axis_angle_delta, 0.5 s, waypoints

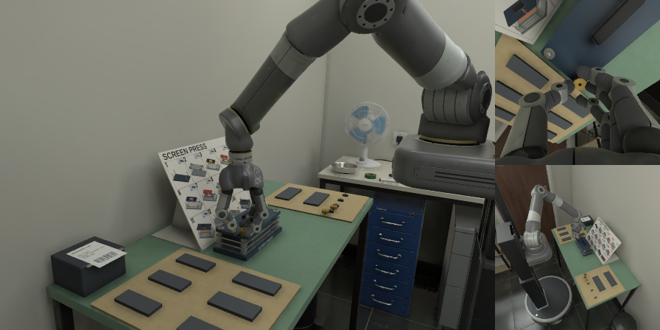R 504 212 96, -4 -2 -100, -75 -66 4, 18, tips 0 -17 175, 30 7 174, 0 24 179, -30 8 174. Base. Camera 89 968 481, 46 -85 -24, -88 -48 2

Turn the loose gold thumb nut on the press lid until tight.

position: 0.1 -0.5 0.0; rotation: -0.01 0.00 -1.00 47.9; gripper: 0.0; thumb: 0.0 1.8 -0.7; middle: 0.0 -2.1 -0.7
base: 0.0 0.0 0.0
